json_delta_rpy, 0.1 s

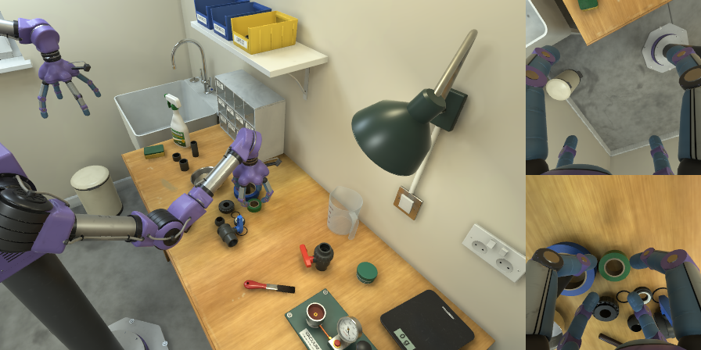R 707 -323 69, 5 0 -100, -98 -17 -5, 74, tips 0 -47 179, 47 0 179, 0 47 178, -47 0 178. L 444 405 349, 0 0 -100, 0 -100 0, 195, tips 0 110 179, 110 0 179, 0 -110 179, -110 0 179. Camera 17 -936 968, 59 48 -65, 63 -78 -1

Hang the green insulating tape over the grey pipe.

{"right": {"position": {"x": 0.0, "y": 0.0, "z": -3.6}, "rotation": {"roll": 0.0, "pitch": 0.0, "yaw": 0.8}, "grip": 0.39}}
